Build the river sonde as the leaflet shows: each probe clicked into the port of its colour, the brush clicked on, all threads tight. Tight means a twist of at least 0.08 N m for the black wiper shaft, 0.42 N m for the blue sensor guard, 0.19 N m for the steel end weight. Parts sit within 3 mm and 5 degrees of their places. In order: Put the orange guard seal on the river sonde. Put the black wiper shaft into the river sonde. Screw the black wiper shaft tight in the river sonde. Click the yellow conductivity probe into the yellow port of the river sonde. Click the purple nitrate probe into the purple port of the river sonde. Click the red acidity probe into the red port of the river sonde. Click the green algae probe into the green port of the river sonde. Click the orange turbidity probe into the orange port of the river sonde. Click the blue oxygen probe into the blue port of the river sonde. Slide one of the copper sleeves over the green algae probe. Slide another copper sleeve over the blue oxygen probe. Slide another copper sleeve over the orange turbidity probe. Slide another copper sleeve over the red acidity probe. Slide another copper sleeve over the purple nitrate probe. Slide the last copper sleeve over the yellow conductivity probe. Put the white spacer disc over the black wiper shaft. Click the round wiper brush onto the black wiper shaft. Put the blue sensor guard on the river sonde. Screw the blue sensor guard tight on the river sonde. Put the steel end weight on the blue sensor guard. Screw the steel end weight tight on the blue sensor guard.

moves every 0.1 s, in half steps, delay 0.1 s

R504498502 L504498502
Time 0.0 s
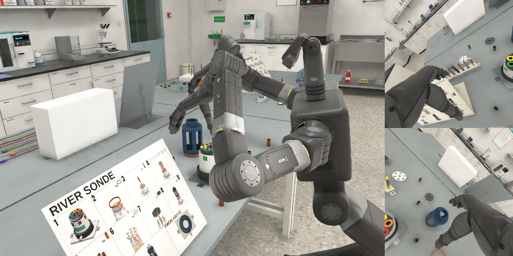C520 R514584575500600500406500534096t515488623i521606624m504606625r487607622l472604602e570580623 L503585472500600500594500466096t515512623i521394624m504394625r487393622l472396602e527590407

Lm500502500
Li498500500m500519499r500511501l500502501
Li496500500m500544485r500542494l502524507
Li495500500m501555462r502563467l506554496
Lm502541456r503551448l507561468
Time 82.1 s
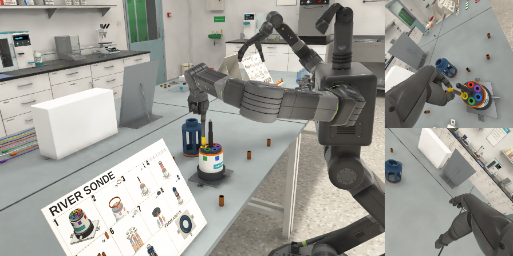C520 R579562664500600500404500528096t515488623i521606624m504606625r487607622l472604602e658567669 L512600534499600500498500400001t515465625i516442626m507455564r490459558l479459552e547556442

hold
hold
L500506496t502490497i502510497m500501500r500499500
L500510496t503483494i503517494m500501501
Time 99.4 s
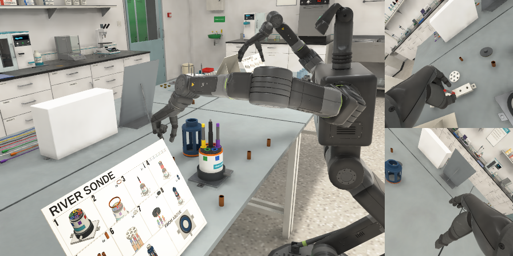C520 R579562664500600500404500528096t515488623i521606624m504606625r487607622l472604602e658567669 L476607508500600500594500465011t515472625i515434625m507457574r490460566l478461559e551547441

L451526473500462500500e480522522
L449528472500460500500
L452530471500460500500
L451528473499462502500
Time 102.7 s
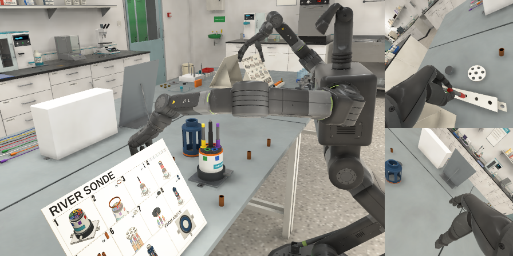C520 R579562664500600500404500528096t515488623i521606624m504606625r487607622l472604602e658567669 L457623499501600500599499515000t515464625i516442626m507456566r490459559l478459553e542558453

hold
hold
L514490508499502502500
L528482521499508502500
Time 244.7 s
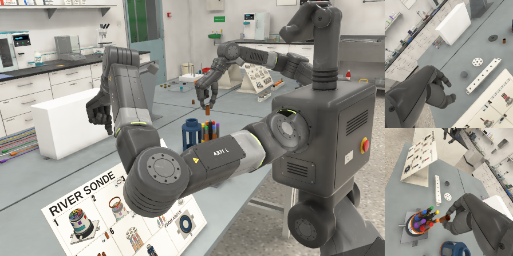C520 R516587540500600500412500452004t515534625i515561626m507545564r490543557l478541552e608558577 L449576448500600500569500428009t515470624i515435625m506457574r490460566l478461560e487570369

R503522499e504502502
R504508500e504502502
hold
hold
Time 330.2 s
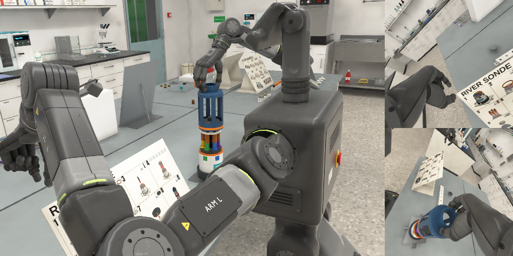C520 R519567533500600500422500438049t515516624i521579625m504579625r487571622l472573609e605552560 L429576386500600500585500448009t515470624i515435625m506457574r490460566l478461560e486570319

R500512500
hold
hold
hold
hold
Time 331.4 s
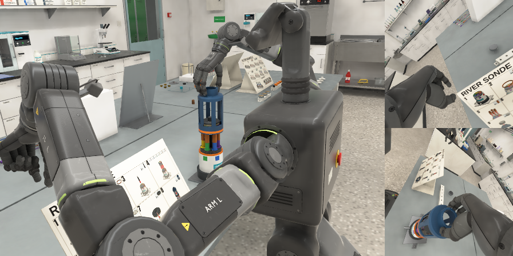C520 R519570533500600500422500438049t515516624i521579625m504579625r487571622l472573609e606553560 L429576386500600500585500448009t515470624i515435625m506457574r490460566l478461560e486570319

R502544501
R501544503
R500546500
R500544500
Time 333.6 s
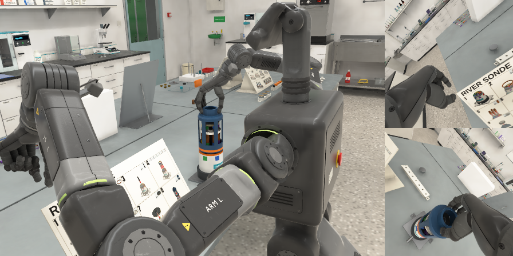C520 R519589533500600500403500525048t515516624i521579625m504579625r487571622l472573609e613559559 L429576386500600500585500448009t515470624i515435625m506457574r490460566l478461560e486570319

R498498499500610500500e420424494
R498498499501612498500
R497498501501614498500
R498500499501612498500e395410460
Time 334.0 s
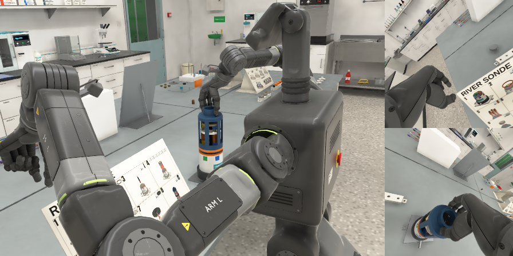C520 R518589533499600499449500586048t514516624i521579625m504579625r487571622l472573609e599545558 L429576386500600500585500448009t515470624i515435625m506457574r490460566l478461560e486570319

R500500500501612498500e409400442
R499498502499612497500e419404431
R501498503499612497500e423436441
R502498501501586498500
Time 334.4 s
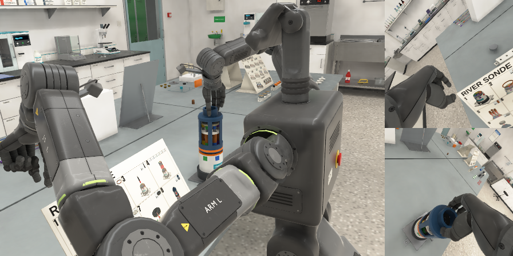C520 R518589533499600500525500597049t514516624i521579625m504579625r487571622l472573609e580527548 L429576386500600500585500448009t515470624i515435625m506457574r490460566l478461560e486570319

R500498500501544498500
R502498501498512499500
Rt505528494
Rt505527494i499483497m500488498
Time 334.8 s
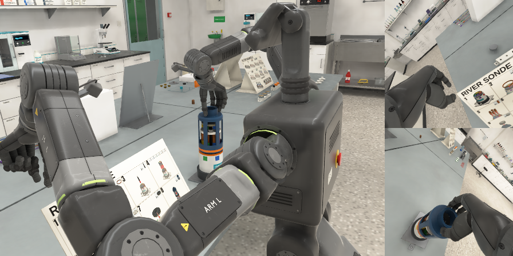C520 R518589533500600500552500585049t514516624i521579625m504579625r487571622l472573609e573523544 L429576386500600500585500448009t515470624i515435625m506457574r490460566l478461560e486570319

Rt501513498i500492499m500494499
R502496501t499500500i500499500m500501500
R502494501500472500500t498499500i500501500r500501500l500501500
R502496501500428500500t499499500i500501500m500502500r500502500l500502500e547508518
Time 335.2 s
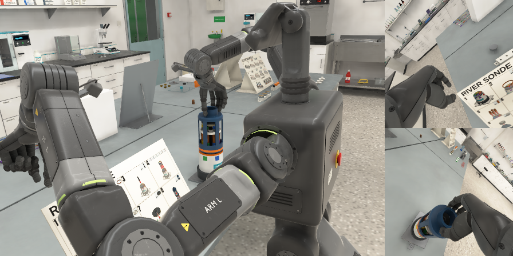C520 R518588533500600500551500586051t515514625i521581626m504580626r487571622l472573609e573523544 L429576386500600500585500448009t515470624i515435625m506457574r490460566l478461560e486570319

R502498501500398500500t499498500i500502500m500502500r500503500l500503500
R502498501500388500500t499497500i500503500m500503500r500504500l500504500
R504498502500388500500t500492500i500506500m500506500r500511500l501509500e599556542
R504500502500390500500t500494500i500504500m500504500r500512500l501509500
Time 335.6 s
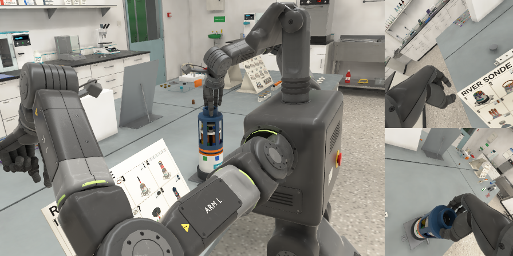C520 R518588533500600500482500598057t514512625i521584626m503584626r487575622l472577609e586528550 L429576386500600500585500448009t515470624i515435625m506457574r490460566l478461560e486570319

R502500501500388500500t501497500i500501500m500501500
R502500501500388500500e599592527
R502500501500390500500t501501500i500498500l500502500
R502500501498396499500
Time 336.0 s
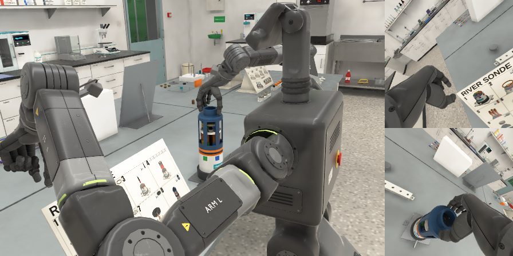C520 R518588533500600501417500555064t515507625i521586626m503586626r487586622l473585609e606544557 L429576386500600500585500448009t515470624i515435625m506457574r490460566l478461560e486570319

R501500503497398501500l500502500
R501500503497400501500
R501500503498402499500
R499500502498398499500
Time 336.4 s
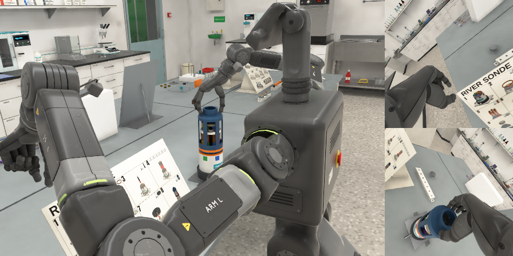C520 R519588533500600500401500487062t515508625i521585626m503586626r487586622l473588609e615557558 L429576386500600500585500448009t515470624i515435625m506457574r490460566l478461560e486570319

R499500502500394500500
R499500502499392502500
R499500502500388500500
R499500502498386499500e412478508
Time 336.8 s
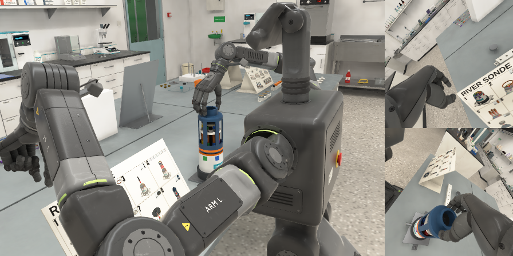C520 R519588533500600500437500422062t515508625i521585626m503586626r487586622l473588609e608557560 L429576386500600500585500448009t515470624i515435625m506457574r490460566l478461560e486570319

R499500502500386500500
R499500502500388500500e401478497
R500500500501386498500e400476490
R500500500501388498500e407476484
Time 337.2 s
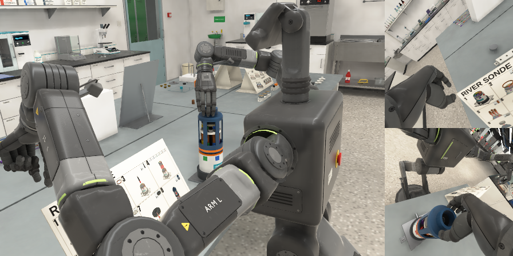C520 R519588533499600499513499401062t515508625i521585626m503586626r487586622l473588609e589553561 L429576386500600500585500448009t515470624i515435625m506457574r490460566l478461560e486570319

R501500503503396499500
R501498503503432499500
R501498503503472499500
R503500503
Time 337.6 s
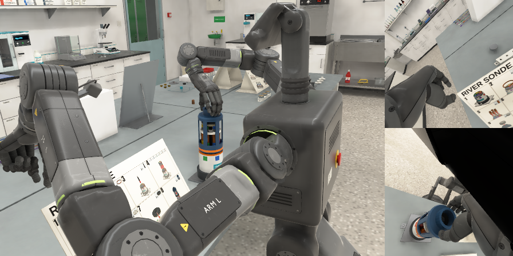C520 R518588533500600499567500426062t515508625i521585626m503586626r487586622l473588609e573550559 L429576386500600500585500448009t515470624i515435625m506457574r490460566l478461560e486570319

hold
hold
hold
Rt500505500i500495500m501494500r500495500l500494500
Rt500511500i500489500m501489500r500489500l500489500
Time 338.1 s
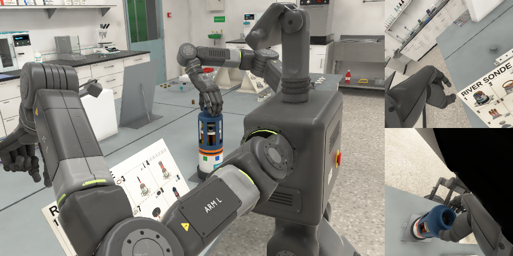C520 R518588533500600500567500426062t515508625i521585626m504586626r487586622l473587609e573550558 L429576386500600500585500448009t515470624i515435625m506457574r490460566l478461560e486570319

Rt500504500i500498500m500499500r500494500l499495500
R502498501500508500500t501511499i499495500m500499499r500496500l499498500
R502498501500546500500t501521496i499490498m500497498e534498506
R504500502500586500500t502527494i499486498m500494498
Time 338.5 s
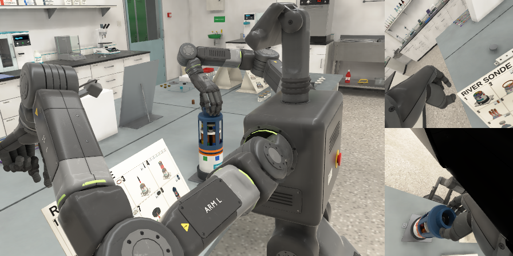C520 R518588533500600500564500423051t515515624i521581626m504580625r487578622l472580609e573550559 L429576386500600500585500448009t515470624i515435625m506457574r490460566l478461560e486570319

R506498501499608502500i499486498e590508514
R505498498499614502500t504528494i499482497m500491499r500496499l501496500
R503498497499614502500e602514504
R503498497499614502500t506528493
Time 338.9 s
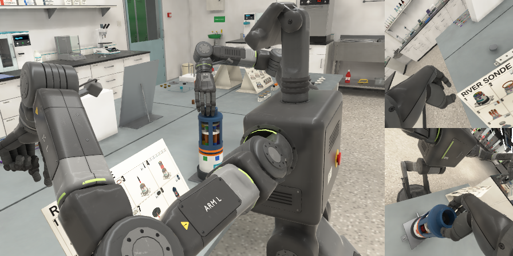C520 R518588533500600501494501400048t513516624i521580625m504579625r487576622l472577609e589552561 L429576386500600500585500448009t515470624i515435625m506457574r490460566l478461560e486570319

R503498497499614502500l500499500
R502498496497612501500e589520490
R502498496497608501500
R500498496499606502500
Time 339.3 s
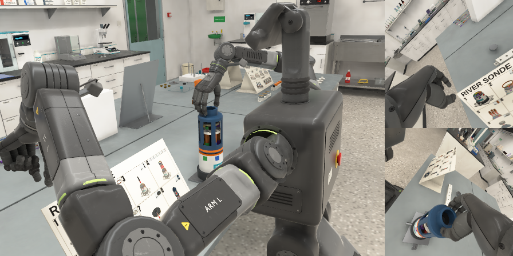C520 R519588533501600500424500435048t513516624i521580625m504579625r487574621l473576609e608555560 L429576386500600500585500448009t515470624i515435625m506457574r490460566l478461560e486570319

R500498496500604500500
R498498495500602500500
R497498497500604500500e493472495
R497498497502602501500t506527494
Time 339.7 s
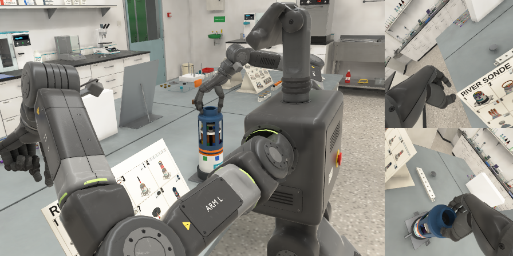C520 R519588533501600500400501503048t513516624i521580625m504579625r487574621l473576609e615557558 L429576386500600500585500448009t515470624i515435625m506457574r490460566l478461560e486570319

R497498497502606501500
R494498498500610500500e429414487
R494498498500614500500t507526494i500483497m500493498
R496498498502612501500e399404468
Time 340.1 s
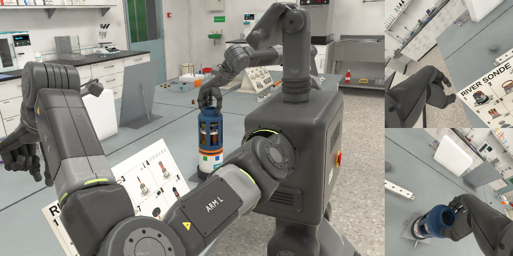C520 R519588533500600499429501570048t513516624i521580625m504579625r487574621l473576609e607545557 L429576386500600500585500448009t515470624i515435625m506457574r490460566l478461560e486570319

R496498500502614501500
R496498500500614500500e394432457
R495498502501614498500
R495498502501614498500e410460457
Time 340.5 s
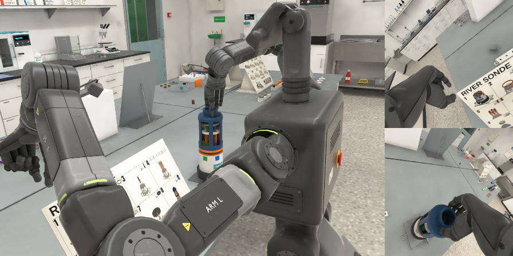C520 R519589533500600499502501600048t514516624i521580625m503579625r487574621l473576609e587529550 L429576386500600500585500448009t515470624i515435625m506457574r490460566l478461560e486570319

R497498503503592499500t506528494e437466460
R497498503502552501500
hold
hold
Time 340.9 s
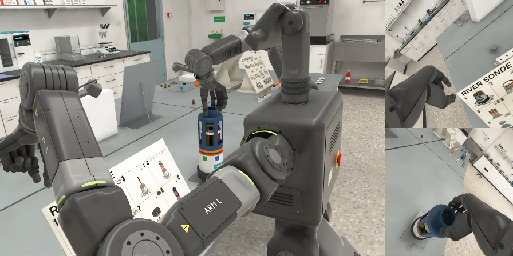C520 R518589532500600500552500586048t514517624i521581625m503579625r487574621l473576609e574522543 L429576386500600500585500448009t515470624i515435625m506457574r490460566l478461560e486570319

Ri499481497m501491498
R501500503
hold
hold
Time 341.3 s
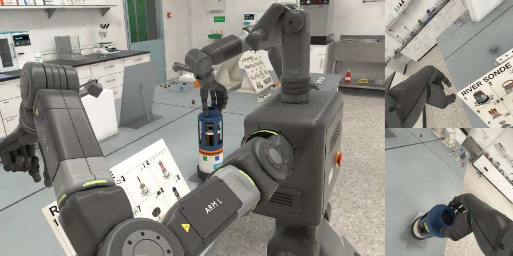C520 R519589532500600500552500586048t515517624i521580625m504579625r487574621l473576609e574522543 L429576386500600500585500448009t515470624i515435625m506457574r490460566l478461560e486570319

hold
R501500503
hold
hold
hold
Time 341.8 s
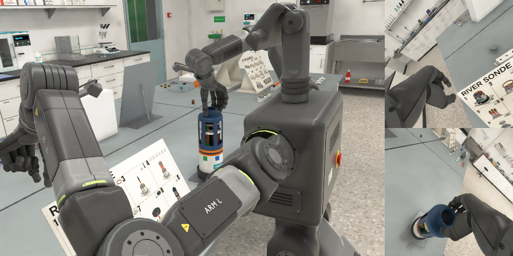C520 R519589532500600500552500586048t516517624i521580625m504579625r487574621l473576609e574522543 L429576386500600500585500448009t515470624i515435625m506457574r490460566l478461560e486570319

R498498504t503521496i499486498m500494499
R496498505500494500500t501507499i500495500m500498500
R496498505500456500500t500499500i500501500m500501500r500501500l500501500
R498498506500414500500m500501500r500502500l500502500
R498498504500392500500t501499500i500502500m501502500r500503500l500503500e578530535
R502498501500386500500t500498500i500502500m501502500r500503500l500503500
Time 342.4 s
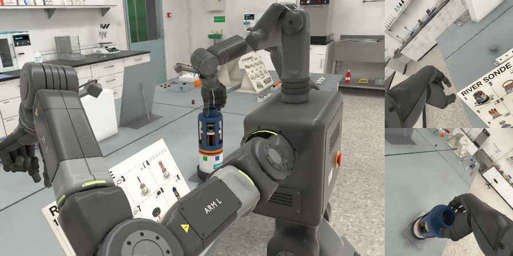C520 R518588533500600500525500597052t516514625i521582625m503581625r487575621l473576609e579524546 L429576386500600500585500448009t515470624i515435625m506457574r490460566l478461560e486570319

R503498499500386500500t499494500i500506500m500505500r500507500l500507500e600560540
R502500501500386500500t498492500i500504500m500506500r500509500l500507500
R502498501501388503500t499495500i500502500m500503500
R502500501499388502500t499499500i500499500l500503500e596592524
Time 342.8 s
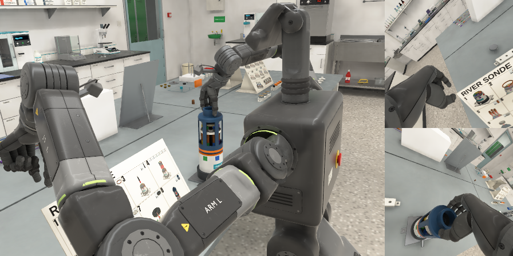C520 R518588533501600500447501585062t516509625i521587625m504585625r487582621l472584609e598536554 L429576386500600500585500448009t515470624i515435625m506457574r490460566l478461560e486570319

R502500501499392502500m500499500l500503500
R502500501499396502500
R501500503499398502500
R501498503500400500500
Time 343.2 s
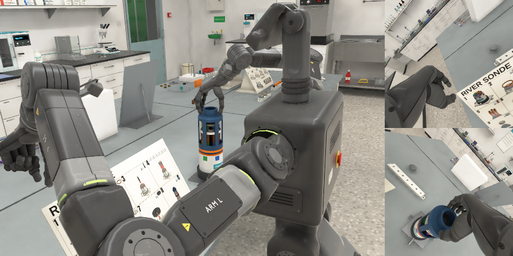C520 R519588532501600500403501523063t515508625i521586625m504586625r487585621l472588609e614553558 L429576386500600500585500448009t515470624i515435625m506457574r490460566l478461560e486570319

R499498502498400499500
R499500502498400499500
R499500502499398502500
R499500502499392502500e441482510
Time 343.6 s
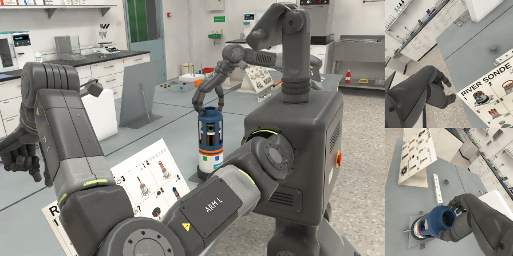C520 R519588533501600500411501454063t515508625i521586625m504586625r487585621l472588609e613557559 L429576386500600500585500448009t515470624i515435625m506457574r490460566l478461560e486570319

R499500502500388500500
R499500502500388500500
R499500502500388500500e402478502
R499500502500388500500
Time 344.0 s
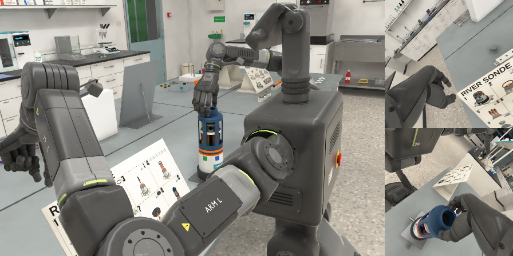C520 R519588533500600500469500405063t515508625i521586625m504586625r487585621l472588609e598554561 L429576386500600500585500448009t515470624i515435625m506457574r490460566l478461560e486570319

R500498500501388498500e400482490
R502500501501388498500
R501498503503402499500e426486484
R501500503503444499500
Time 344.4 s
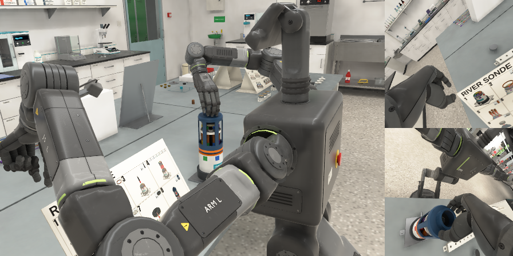C520 R519588533500600499547499412063t515508625i521586625m504586625r487585621l472588609e578551560 L429576386500600500585500448009t515470624i515435625m506457574r490460566l478461560e486570319

R502498501503482499500
hold
hold
hold
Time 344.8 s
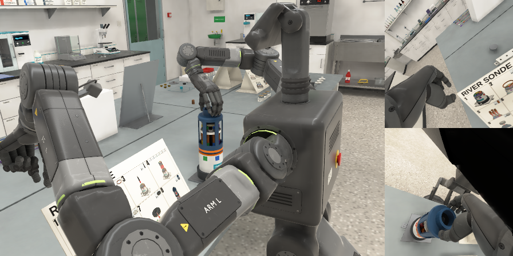C520 R518588533500600500567500426063t515508625i521586625m504586625r487585621l472588609e573549558 L429576386500600500585500448009t515470624i515435625m506457574r490460566l478461560e486570319

Rt500501500i500498500m500498500r500498500l500499500
Rt500506500i500493500m500493500r500492500l500493500
Rt500511500i500489500m500489500r500495500l500489500
R501500503500508500500t500501500i500499500m501500500r500495500l500495500
